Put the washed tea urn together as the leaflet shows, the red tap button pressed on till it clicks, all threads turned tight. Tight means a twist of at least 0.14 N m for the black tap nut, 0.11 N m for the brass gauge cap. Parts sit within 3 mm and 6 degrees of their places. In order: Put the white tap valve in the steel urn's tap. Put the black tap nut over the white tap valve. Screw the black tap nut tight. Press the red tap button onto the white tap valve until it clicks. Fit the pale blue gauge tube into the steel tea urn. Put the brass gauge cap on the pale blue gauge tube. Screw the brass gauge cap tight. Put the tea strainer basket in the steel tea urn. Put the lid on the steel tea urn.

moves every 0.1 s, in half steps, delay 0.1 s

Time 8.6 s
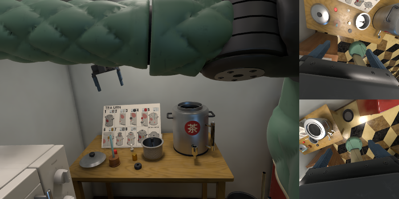C514 R639475458500600500596500473110e741437383 L450537459518598502598483495110e406480336

L516566548499498504500e508546578
L519560546499500506500e510540577
L519554546499500506500e512536577
L519548546499500506500e514530575
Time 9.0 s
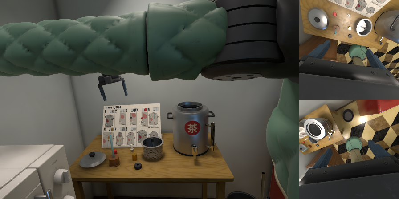C514 R639475458500600500596500473110e741437383 L452552470515599500599485496110e407489348

L519542542499502506500e515524571
L519536542501502508500e517520568
L516532540501502508500e518516564
L517528534501502508500
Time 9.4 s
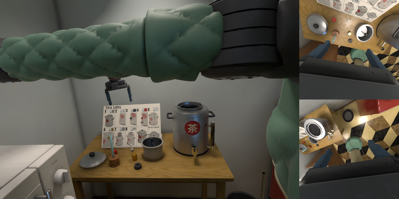C514 R639475458500600500596500473110e741437383 L456562481511599500599489495110e409494360

L515522530501502508500
L515516528501502508500
L512512526501502508500e518506552
Re490500512 L510508523501500508500e517500546
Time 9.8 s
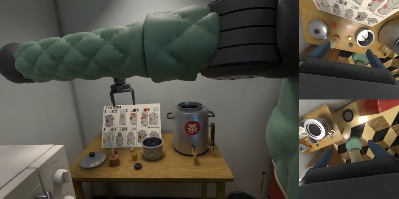C514 R639475458500600500596500473110e741437383 L459568488505600500600495494110e412496370

L507506517501500506500
L504502516
L506498511501502504500
L505500503
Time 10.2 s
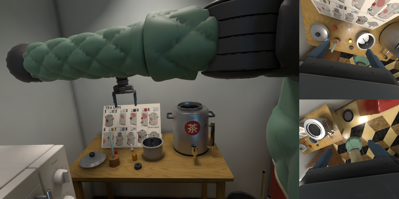C514 R639475458500600500596500473110e741436382 L460570493501600500600499493110e414496375

hold
hold
hold
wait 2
L503494495
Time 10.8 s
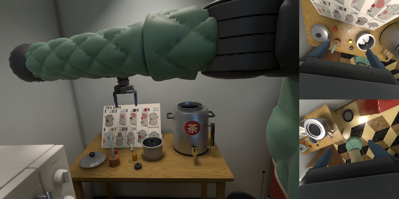C514 R639475458500600500596500473110e741436382 L460570493500600500600500493110e414496376

L505492495
hold
hold
hold
L501510496500500500460
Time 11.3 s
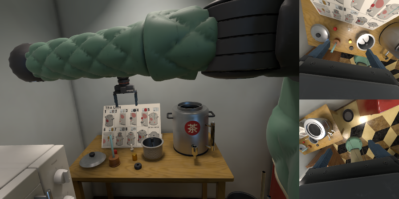C514 R639475458500600500596500473110e741436382 L461570493500600500600500493110e414496376

L501530496500500500460
L500560498500500500460
L500584500500500500460
L502600498500500502460e516510540
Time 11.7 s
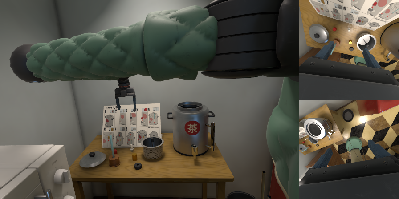C514 R639475458500600500596500473110e741436382 L461577493500600500600500493078e415497377

L504604497e516510540
L502604498e521514543
L499604496e524522547
L502604498e526522551
